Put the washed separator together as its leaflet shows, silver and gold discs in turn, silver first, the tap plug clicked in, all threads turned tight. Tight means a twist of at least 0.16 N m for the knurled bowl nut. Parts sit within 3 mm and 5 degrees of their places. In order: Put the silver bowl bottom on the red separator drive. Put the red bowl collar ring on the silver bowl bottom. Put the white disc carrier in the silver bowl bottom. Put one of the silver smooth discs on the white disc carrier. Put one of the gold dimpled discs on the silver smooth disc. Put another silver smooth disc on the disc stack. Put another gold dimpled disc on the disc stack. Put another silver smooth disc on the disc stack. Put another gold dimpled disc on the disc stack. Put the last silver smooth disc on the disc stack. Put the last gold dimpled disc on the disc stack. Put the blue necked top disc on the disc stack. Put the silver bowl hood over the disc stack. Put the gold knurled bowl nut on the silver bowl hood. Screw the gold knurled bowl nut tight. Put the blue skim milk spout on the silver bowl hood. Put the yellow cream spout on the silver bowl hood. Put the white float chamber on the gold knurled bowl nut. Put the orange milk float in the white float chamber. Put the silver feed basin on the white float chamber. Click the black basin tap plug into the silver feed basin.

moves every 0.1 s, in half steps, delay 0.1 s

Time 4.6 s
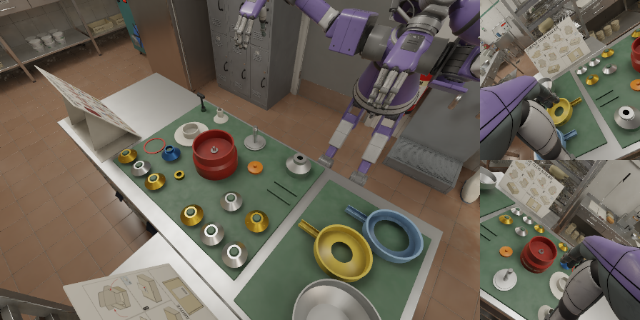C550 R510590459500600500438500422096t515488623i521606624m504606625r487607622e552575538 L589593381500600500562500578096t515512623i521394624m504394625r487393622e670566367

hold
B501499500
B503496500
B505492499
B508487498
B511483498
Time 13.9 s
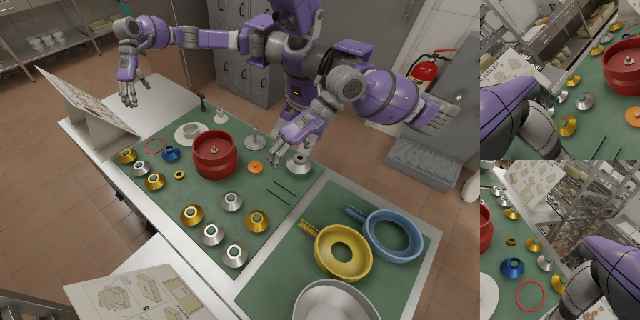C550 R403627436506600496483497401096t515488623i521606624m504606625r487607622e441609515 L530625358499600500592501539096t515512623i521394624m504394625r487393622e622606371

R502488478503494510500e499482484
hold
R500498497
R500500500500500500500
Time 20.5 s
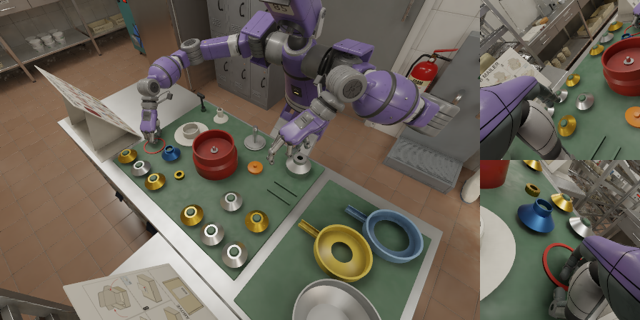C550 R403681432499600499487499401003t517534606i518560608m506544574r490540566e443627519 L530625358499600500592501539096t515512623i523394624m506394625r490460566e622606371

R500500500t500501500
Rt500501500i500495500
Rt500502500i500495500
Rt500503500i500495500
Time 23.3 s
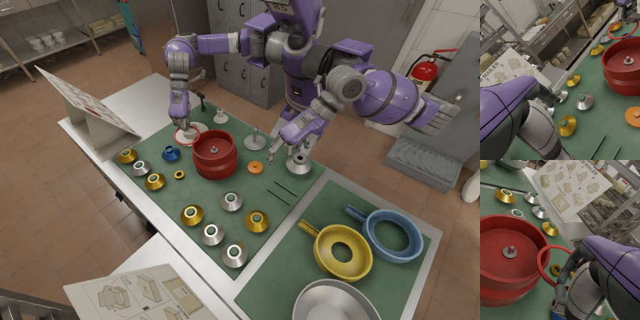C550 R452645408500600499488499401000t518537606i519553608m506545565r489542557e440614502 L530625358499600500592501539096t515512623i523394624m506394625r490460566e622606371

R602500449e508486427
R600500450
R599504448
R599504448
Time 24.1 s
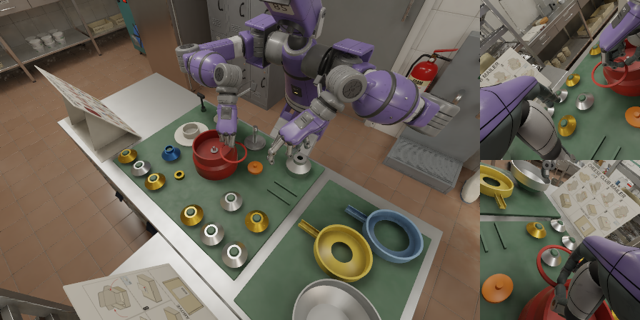C550 R493648387500600499488500401000t518537606i519553608m506545565r489542557e450612468 L530625358499600500592501539096t515512623i523394624m506394625r490460566e622606371

R586556455
R585560456
R588562457e557528432
R583558458e560524437
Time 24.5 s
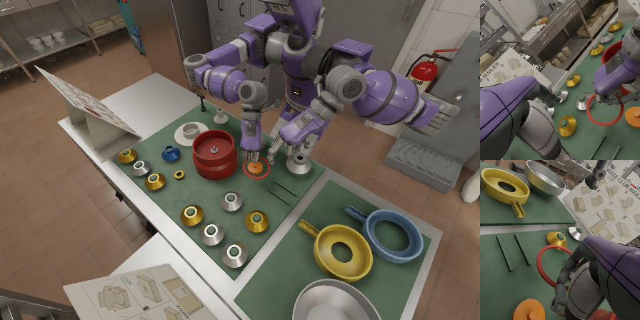C550 R511660378500600500488500401000t518537606i519553608m506545565r489542557e461618453 L530625358499600500592501539096t515512623i523394624m506394625r490460566e622606371

R582556459498500501500e562526443
R577554462
R558546471
R532538483
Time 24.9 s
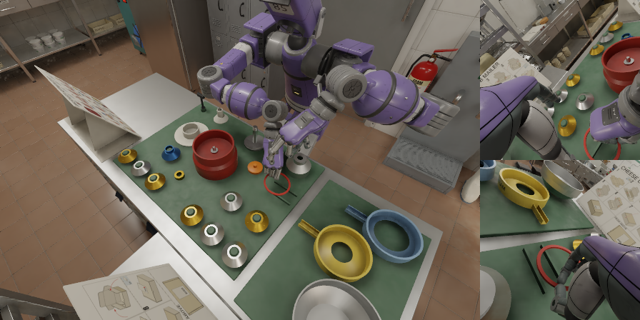C550 R528671369500600500488500401000t518537606i519553608m506545565r489542557e474624443 L530625358499600500592501539096t515512623i523394624m506394625r490460566e622606371

R512534493
R503532498
R500522500
hold
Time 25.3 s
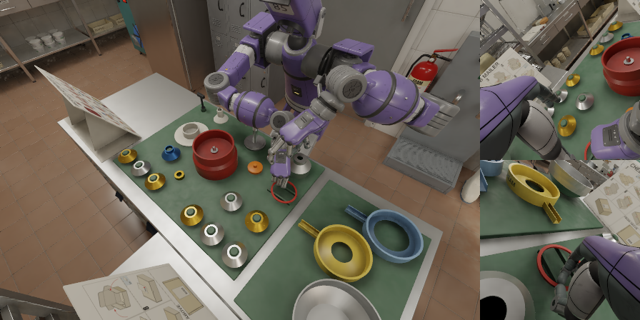C550 R531678368500600499488499401000t518537606i519553608m506545565r489542557e476628442 L530625358499600500592501539096t515512623i523394624m506394625r490460566e622606371

R498502501
hold
Rt500503499
R500502500t500502500i500498499
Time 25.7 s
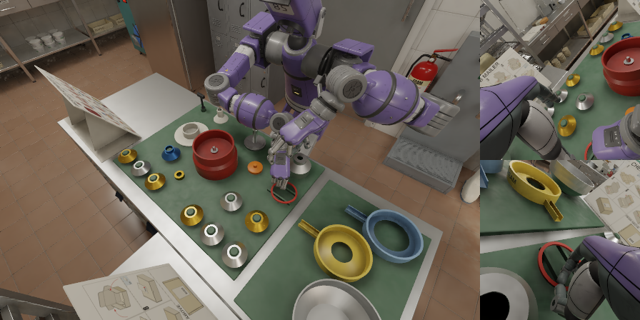C550 R531679368500600499488499401000t518537606i519553608m506545565r489542557e476628442 L530625358499600500592501539096t515512623i523394624m506394625r490460566e622606371

Rt500499500i500501500
R500502500
R500502500t500498499i500502500
Rt500497500i500503500 L500510500
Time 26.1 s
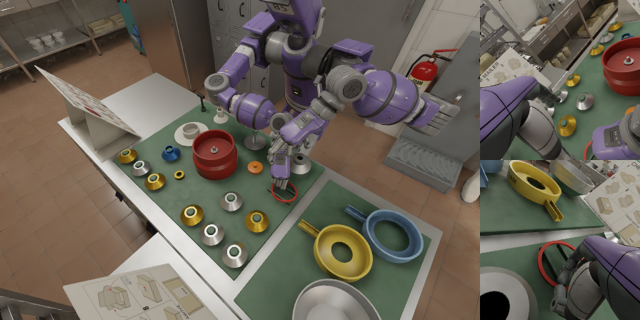C550 R531679368500600499488499401000t518536606i519553607m506545565r489542557e476628442 L530625358499600500592501539096t515512623i523394624m506394625r490460566e622606371

Rt500496500i499505500 L500526500
Rt500493501i498513501m500499504r500499504 L500548500
Rt500495501i498514501m500500506r500499505 L500562500
R498484501500502500500t500498500i498512500m500499507r500499506 L500570500
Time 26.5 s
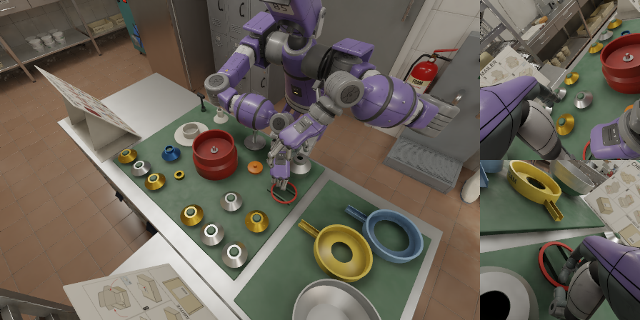C550 R531679368500600499488499401008t518530606i518561607m506544567r489541559e476628442 L530632358499600500592501539096t515512623i523394624m506394625r490460566e624609371

R498460504500504500500m500500505r501499505e494474499 L500572500
R490446527500514500500i499500500e484466505 L502576499
R479446558500530500500i500496500m500500502e474472515 L500574500
R468452584500542500500r500500501e468478521 L501576502
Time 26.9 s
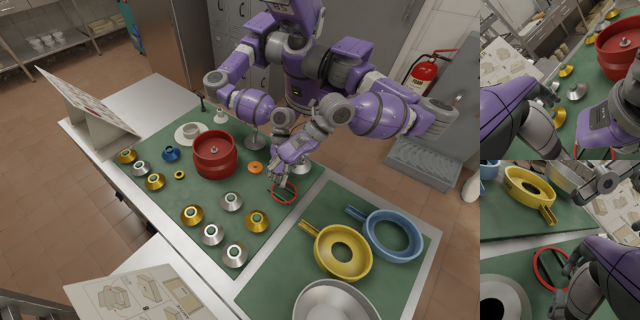C550 R529671372500600499481499402012t518529606i517569607m506544573r490540565e473623443 L530647358499600500592501539096t515512623i523394624m506394625r490460566e627613373

R464452595500550500500i500497500e468476521 L500574500
R464456595503550500500e478476517 L500572500
R464454595503550500500e479448516 L500570500
R463452598503550500500e479416518 L500558500
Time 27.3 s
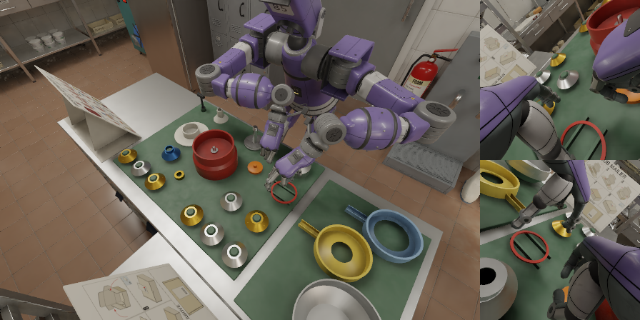C550 R522661391500600499449499414010t518529606i517565607m506543574r490540566e467616448 L530662358499600500592501539096t515512623i523394624m506394625r490460566e628616373

R463456598501552502500e483402520 L500544500
R463454598501552502500e489396526 L500524500e500506500
R462454599503552500500e494392535 L500512500e500498500
R468470581503542500500e500410533
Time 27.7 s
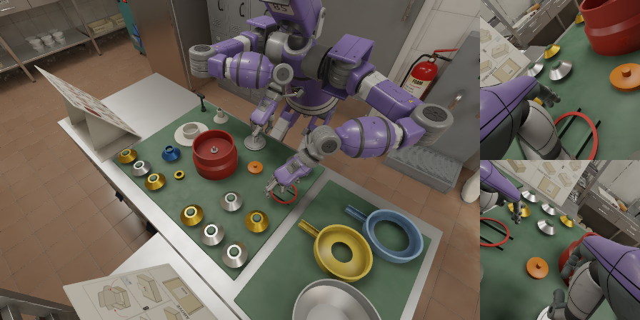C550 R514652411499600498422498437010t518529606i517565607m506543574r490540566e463596454 L530670358499600500592501539096t515512623i523394624m506394625r490460566e628618373

R479496556503530500500e504438522
R490510530503518500500e504468509
R496506511
hold
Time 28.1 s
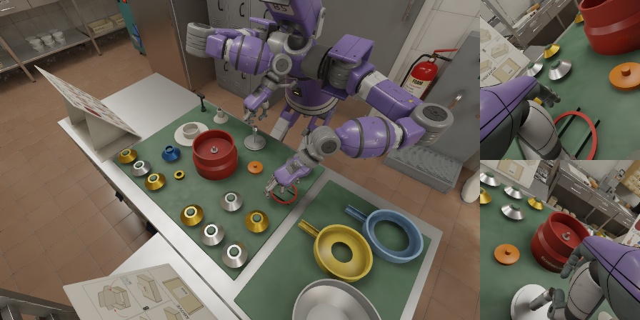C550 R510651421499600499412499453010t518529606i517565607m506543574r490540566e464588457 L530671358499600500592501539096t515512623i523394624m506394625r490460566e628618373

hold
hold
R500502500t500499502i500501503m500500501
Rt501492510i499510512m499501512
Rt501478517i501524517m498512534
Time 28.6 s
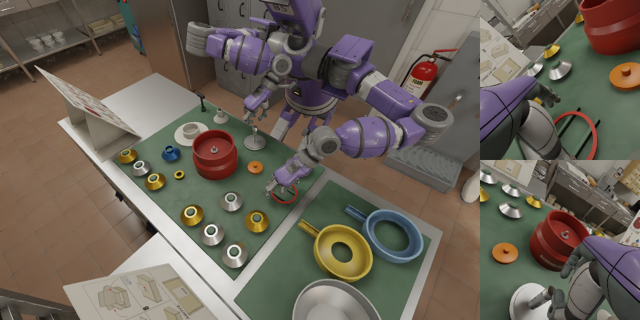C550 R510651421499600499412499453014t518527609i517569613m506543577r490540566e464588457 L530670358499600500592501539096t515512623i523394624m506394625r490460566e628618373

Rt501467515i504534512m499542547
Rt498468507m501555536
Ri505512500m502548515
Rt497491499i504505500m502526502
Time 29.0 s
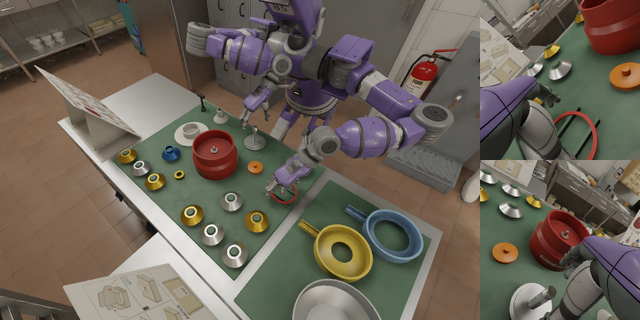C550 R510651421499600499412499453093t517491624i521602625m506595626r490540566e464588457 L530670358499600500592501539096t515512623i523394624m506394625r490460566e628618373

Ri502504499m500511499
Rm500504500
R500510500t499505501i500492501m500493500e503498498
R502528499t499511501i501489500m500488500e508492494
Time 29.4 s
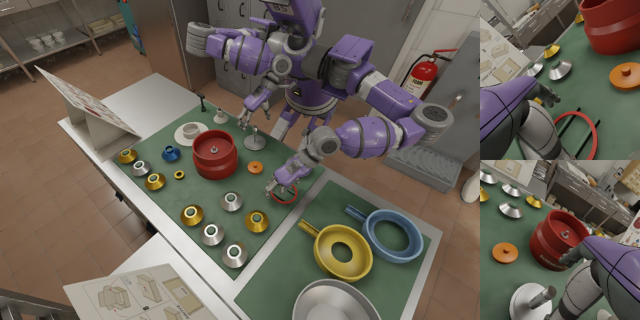C550 R510652421499600499412499453096t515489623i523601626m506604625r490540566e464588456 L530670358499600500592501539096t515512623i523394624m506394625r490460566e628618373

R502540499t500512501m500488500e513492490
R500542500t500512500i500496498m500488500
R500534500t500512500i500494499m500488500
R500526500t500512500i500489500m500488500
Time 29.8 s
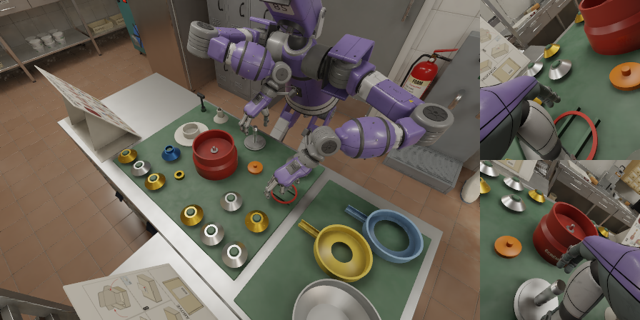C550 R510660421499600500412499453069t515505624i524590625m506587625r490540566e466588454 L530671358499600500592501539096t515512623i523394624m506394625r490460566e628618373

R500518500t500512500i500488500m500488500
Rt500511500i500488500m500490500
Rt500508500i500495500m500495500
Rt500502500i500495500m500497500
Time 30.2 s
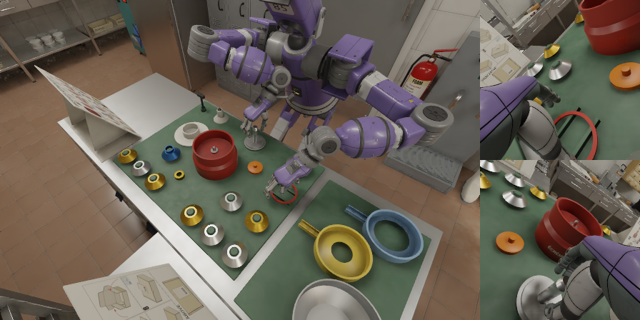C550 R510662421499600499412499453042t515519625i524576625m506575625r490540566e466590453 L530670358499600500592501539096t515512623i523394624m506394625r490460566e628618373

Rt500498500i500499500m500499500
Rt500504499i500496499m500496499r500500499
Rt500505500i500496500m500495500r500501500
Rt500510500i500491500m500491500r500500501
Rt500510500i500490500m500489500r500500501
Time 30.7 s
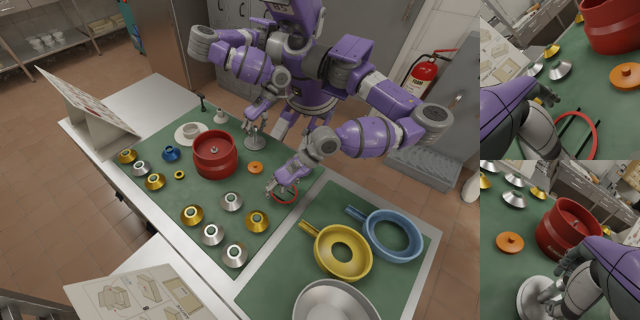C550 R510662421499600499412499453034t515522624i524572625m506570625r490540566e466590453 L530670358499600500592501539096t515512623i523394624m506394625r490460566e628618373

Rt500511500i500489500m500495500
Rt500504500i500495500m500495500
Rt500503500i500496500
Rt500503499i499498499m500498499
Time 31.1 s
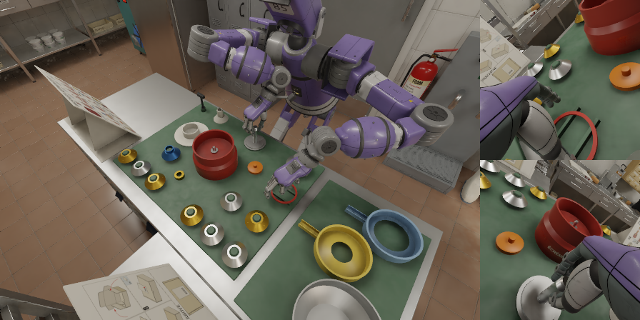C550 R510662421499600499412499453015t515531625i524561625m506562626r490540566e466590453 L530670358499600500592501539096t515512623i523394624m506394625r490460566e628618373

Rt501509497i499496498m500497498r500500497
Rt501514495i499494498m500495497
R497486500t501513496r500500497
R495462496500496500500i499493498m500494498r500500497
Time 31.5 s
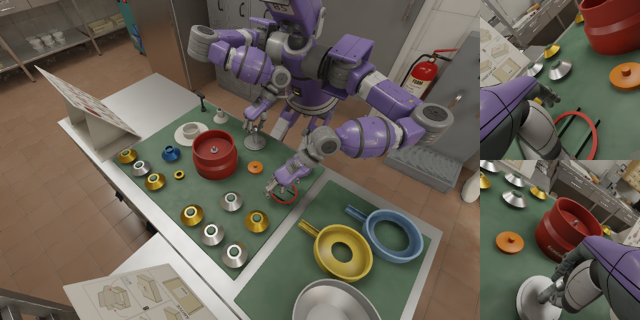C550 R510661421499600500412499453013t515534624i524561625m506562625r490540563e466590454 L530671358499600500592501539096t515512623i523394624m506394625r490460566e628618373

R484434489500490500500t501513496m499493498r500500497
R471412482500484500500r500500497
R459400476500478500500t501515495i498492498m500492497r500500497
R455398474500476500500t501517494i498491497m500492496e470458577
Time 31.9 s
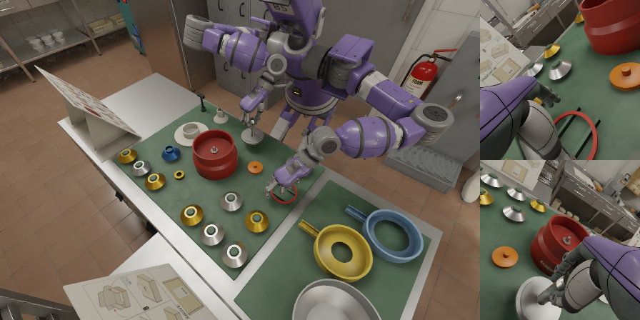C550 R505645417499600500417499444012t515534624i524560625m506561625r490540560e460582464 L530670358499600500592501539096t515512623i523394624m506394625r490460566e628618373

R446408468500470500500r500501497
R436434461500462500500t501516494
R421460452500454500500t502516495
R409484446500448500500r500501499
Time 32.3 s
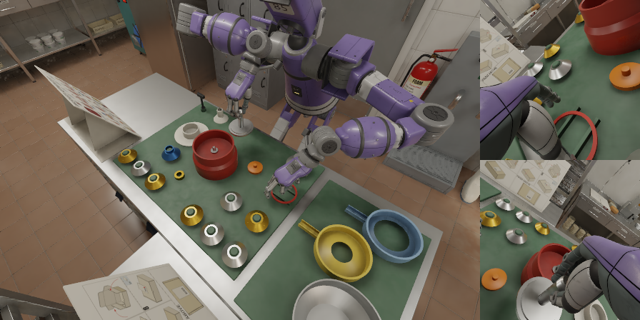C550 R492630409500600500434500425012t515534624i523560625m506561625r490541557e452582479 L530670358499600500592501539096t515512623i523394624m506394625r490460566e628618373

R404500442498446501500e462548553
R403508440498444501500
R422520453498454501500t501515495i499493498m500493497r499501499
R451538472498472501500t501514495
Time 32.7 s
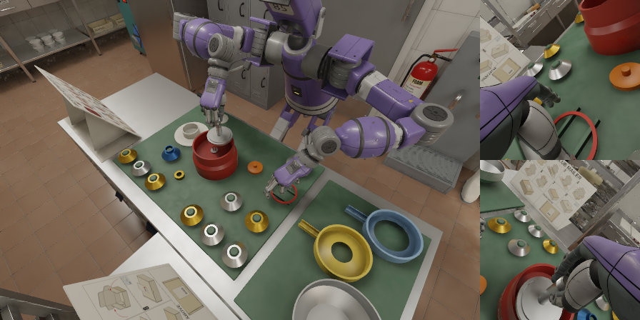C550 R473631398500600500466500406012t515534624i524560625m506561625r490542556e446592487 L530670358499600500592501539096t515512623i523394624m506394625r490460566e628618373

R482538489498488501500m500494497
R496522495
R502504499t501513496
hold
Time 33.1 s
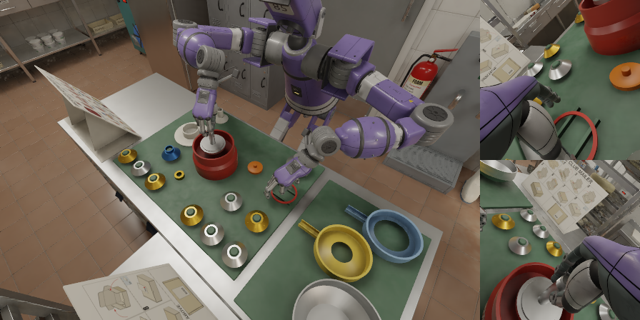C550 R471637396499600499471499404012t515534624i524560625m506561625r489543555e445596488 L530670358499600500592501539096t515512623i523394624m506394625r490460566e628618373

hold
R500502500496500498500 L507512500
R500506500495500496500 L513524500
R501510502496500498500 L511528502
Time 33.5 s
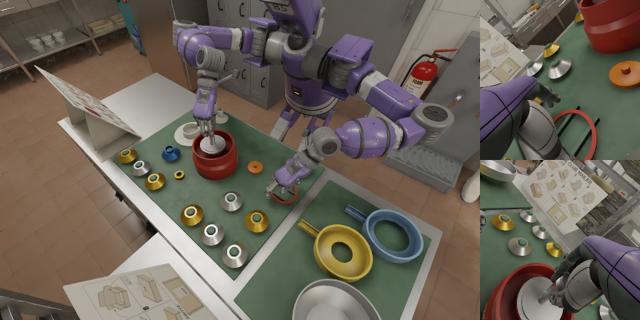C550 R471637396501600497471497404012t515534624i524560625m506561625r489543555e444596489 L531673358499600500592501539096t515512623i523394624m506394625r490460566e629618374

R501512502 L506524501
R500516500 L502514499
R500516500
R502516499
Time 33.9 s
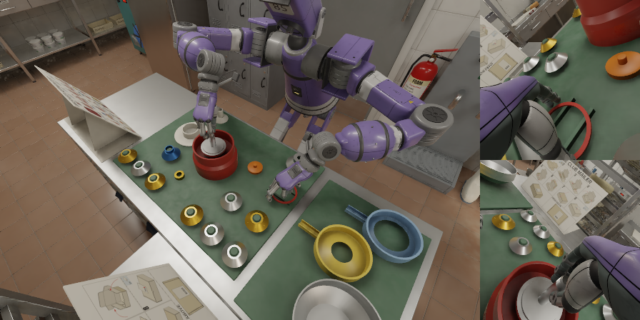C550 R471640396501600496471497404012t515534624i524560625m506561625r489543555e444598489 L532676358499600500592501539096t515512623i523394624m506394625r490460566e629619374

R500516500
R500512500
hold
hold
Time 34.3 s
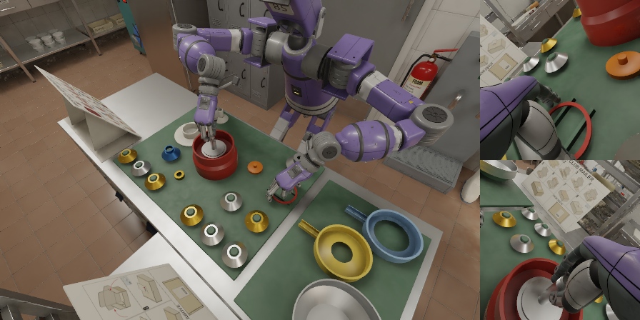C550 R471643396501600496471497404012t515534624i524560625m506561625r489543555e444600489 L532676358499600500592501539096t515512623i523394624m506394625r490460566e629619374

R500502500t501510497i499495498m500495498 Lt500497501i501506501m500503500
Rt500503499i500498499m500498499 Lt500495501i501508501m500505500
Rt500499500i500501500m500501500 Li500507501m500505500
Rt500499500i500501500m500501500 Lt500495501m500505500
Rt500498500i500502500m500502500 Lt500495500m500505500
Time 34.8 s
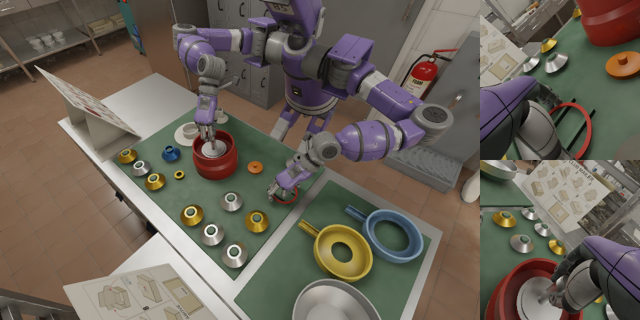C550 R471643396501600496471497404015t515532624i524561625m506563625r489543555e444600489 L532676358499600500592501539091t515507624i524402626m506400625r490460566e629619374

R500498500t500498500i500503500m500502500 Lt500495501i500502500m500501500
R500476500t500494500i500507500m500506500r500499502e502482503 Lt500493502i500504501m500502501r500500497
R501452504500498500500t500489500i500511500m500511500r500499505e505470506 L498496501i500505501
R503444520500486500500t500488500i500512500m500511500r501497506 L495478504t500493501i500506501m500503500r500500497
